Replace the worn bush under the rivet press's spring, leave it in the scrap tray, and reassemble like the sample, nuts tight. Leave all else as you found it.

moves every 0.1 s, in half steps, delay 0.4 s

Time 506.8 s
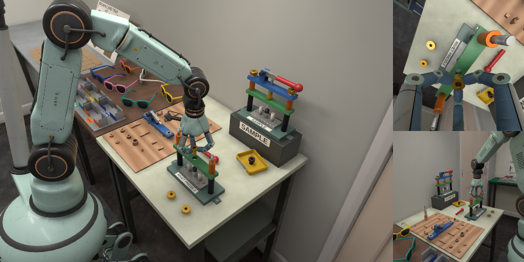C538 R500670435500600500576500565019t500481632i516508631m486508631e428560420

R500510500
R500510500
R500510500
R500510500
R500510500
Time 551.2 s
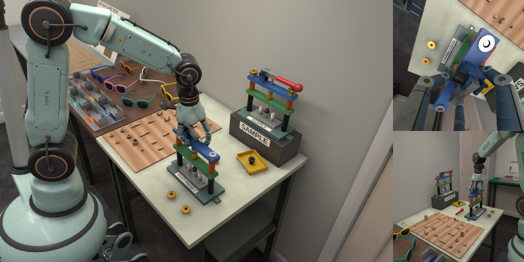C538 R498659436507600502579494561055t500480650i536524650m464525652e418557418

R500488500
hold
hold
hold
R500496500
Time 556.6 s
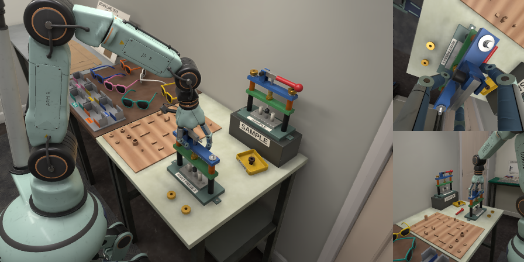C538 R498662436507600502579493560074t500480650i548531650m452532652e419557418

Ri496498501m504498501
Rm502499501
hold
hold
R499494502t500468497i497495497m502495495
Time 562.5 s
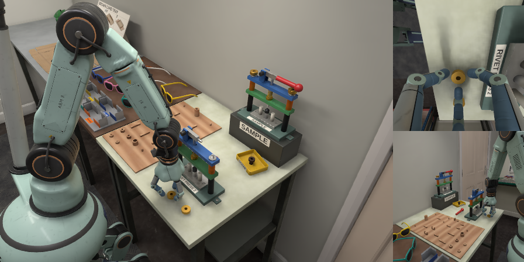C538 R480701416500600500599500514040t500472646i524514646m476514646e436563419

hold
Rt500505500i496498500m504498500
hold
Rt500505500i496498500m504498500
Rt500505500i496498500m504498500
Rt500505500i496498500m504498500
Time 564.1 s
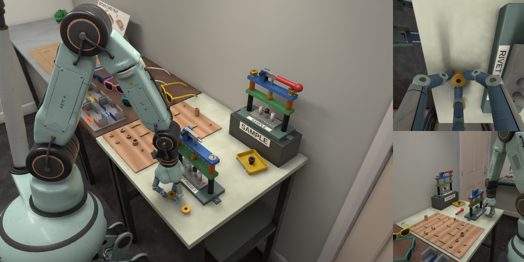C538 R480702416500600500599500514027t500479647i518511646m480511646e437563419

R500442500501456498500t500508497i491494496m510494496
R497428501501440498500i490494495m511493495
R494430506500422500500
R491438510499410502500t500509496
R489448513499404502500
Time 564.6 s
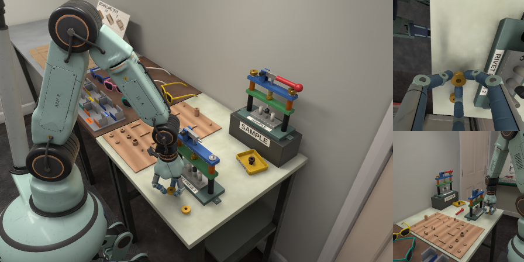C538 R480693416501600500593499537026t500479646i518510646m481512646e428560418

R487454515500402500500
R486458517500402500500
R486458517500402500500
R487458521500404500500
R490458526500404500500
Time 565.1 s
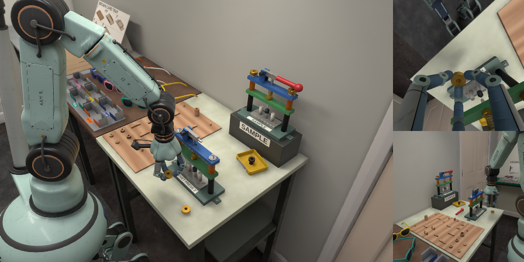C538 R478678419501600501544499590026t500480646i518510646m481511646e415556417

R490458537500404500500
R492456546500404500500
R492454550499404502500
R494454553500404500500
R499456554500404500500
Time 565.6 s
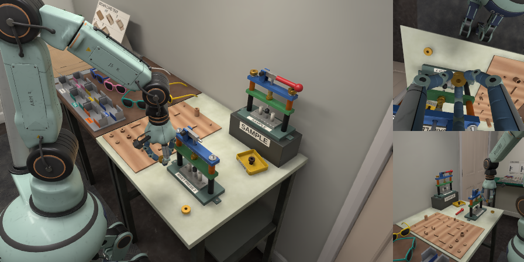C538 R474666425501600501456500590026t500480646i518510646m481511646e403555415

R509460557500408500500
R535474560502430501500
R558488556502454501500
R555498545499474502500
R541502530500484500500
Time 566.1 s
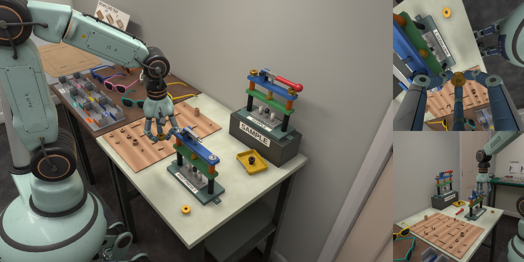C538 R473653440501600500401501513026t500480646i518510646m481511646e399554411

R524504518503492499500
R515506511503496499500
R507508504
R504506501
R500504500
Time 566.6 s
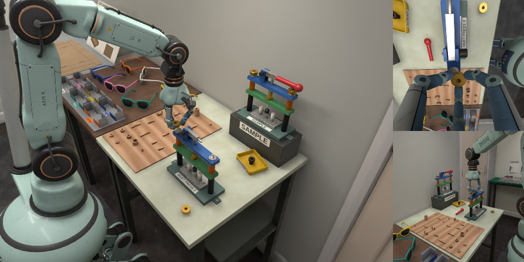C538 R484652451500600500401500487026t500480646i518510646m481511646e411556416

hold
hold
hold
hold
hold
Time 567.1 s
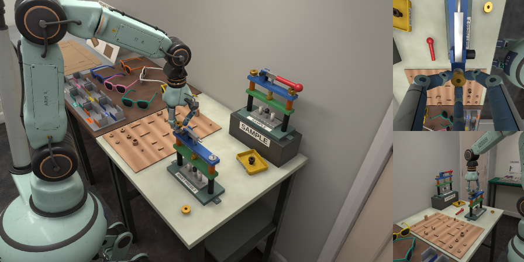C538 R486653452500600501401500486026t500480646i518510646m481511646e414556417

hold
R500500500
R501504498
R501508498
R500508500
R500508500
R500506500
R500506500
R500506500
R500500500
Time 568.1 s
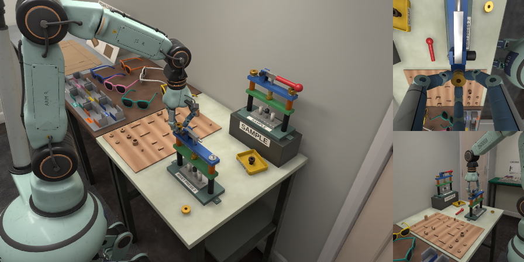C538 R486655452500600501401500486026t500480646i518510646m481511646e414556417

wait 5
Rt499508497i492495496m510492495
Rt500504499i496497499m505496498
Rt500499500i501500500m500501500
Rt500498500i502501500m498502500
Rt500498500
Ri501501500
Rm499500500
R500494500t500498500i501501500
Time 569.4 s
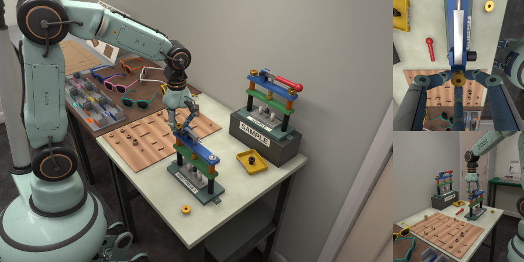C538 R486656452500600501401500486028t500478647i519511646m480512647e414556418

R500486500i502501500
R500484500
R498486499
R500488500
R502490501
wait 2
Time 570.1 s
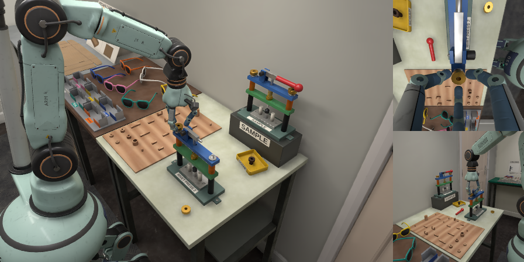C538 R486653452500600501401500486034t500475647i521513646m478513646e413556417

R498500499500498500500t500501500m501500500
R498502499500492500500t500512500i490494500m510494500
R497502501500490500500
R497502501500492500500i490494500m510494500
Rt500505500i495497500m505497500
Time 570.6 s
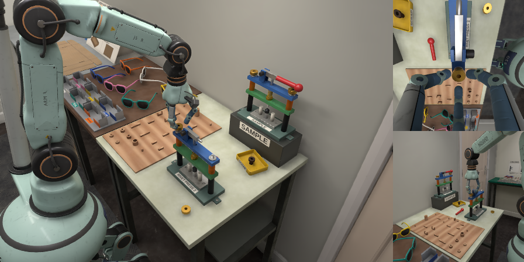C538 R486651452500600501401500486034t500475647i522513646m478513646e413556417

Rt500503498i497498498m503498498
Rt500510495i489493493m511493493
Rt500503499i496497498m504497498
Rt500506498i492495496m509495496
Rt500500501i499500500m501500500
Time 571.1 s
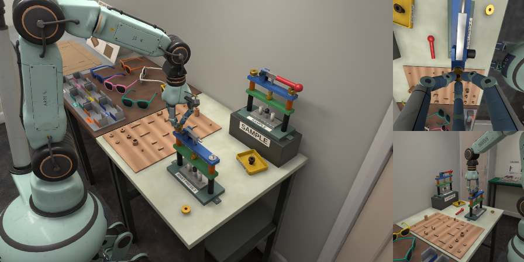C538 R485652452500600501402500480010t500487647i511507647m489507647e413556417

Rt500497501i503502502m497502502
Rt500497501
Rt500498501
R500502500i501501501
R502510501
R502516501500508500500
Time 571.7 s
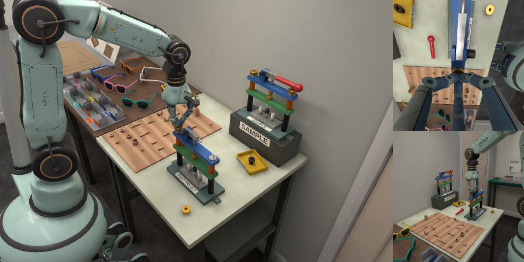C538 R485652452500600501402500480005t500489646i509505646m491505646e413556417

R500512500500550500500
R500512500499594502500
R500512500499616502500
R500512500499622502500i500499501
R500512500499622502500t500499501m499500501
R500512500499622502500
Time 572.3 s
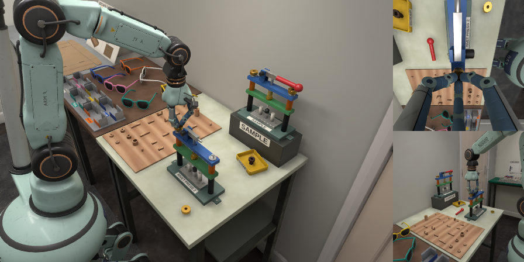C538 R486653452501600501400501495006t500489646i510506646m491505646e413556417

R500512500500622500500t500498501
R500512500500620500500
R500512500499620502500
R500512500499620502500m499501501
R501512498500620500500
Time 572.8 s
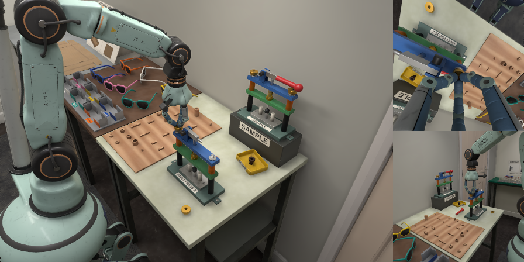C538 R486653452500600500450500587005t500490646i510506646m491505646e414556417

R501512498500622500500
R501512498500622500500m498501501
R500512500499620502500t500498501
R498512499499624502500m498502501
R498512499500624500500
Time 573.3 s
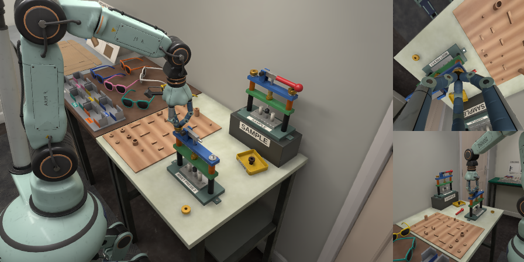C538 R486653452500600501555499583005t500489646i510505646m491505646e413556417

R498512499500622500500
R498512499500620500500
R500512500499622502500t500498502m498502502
R500512500499624502500
R500512500499620502500t500497502i501500501m497502502
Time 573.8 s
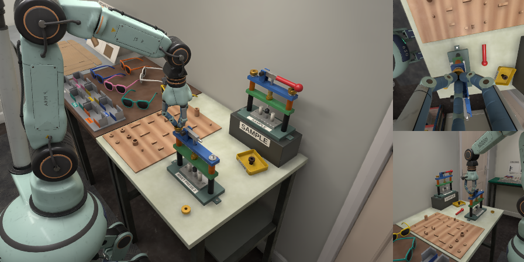C538 R486653452501600501599499486005t500489646i510505646m491505646e413556417

R500512500500620500500
R500512500500620500500
R500512500500620500500
R500512500499622502500t500496501
R500512500499612502500
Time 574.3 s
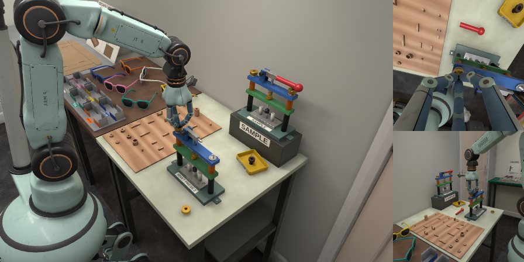C538 R486653452501600501520500402005t500490647i510506647m491506647e413556417

R500502500500570500500
R499494502500528500500
R499494502i500501500m497501501
R500496500t500502499m499500499
Rm501499499
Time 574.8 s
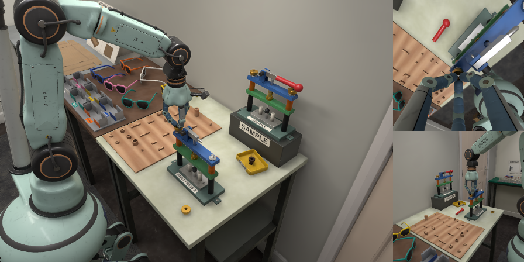C538 R486653452501600500425501433006t500488647i510505647m491506647e413556417

Rm502499499
R500500500500492500500t500501500
R500500500500450500500
R500500500500406500500
R500500500500384500500
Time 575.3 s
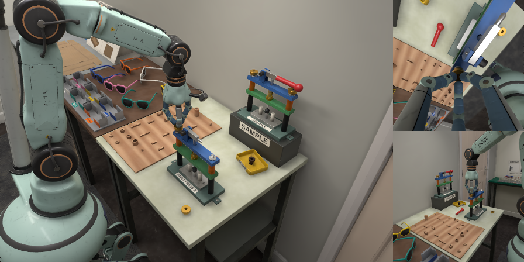C538 R486652452501600500422501438008t500488647i510506647m489506647e413556417

R500500500500382500500
R500500500500380500500
R500500500500378500500
R500500500500380500500
R500500500500380500500
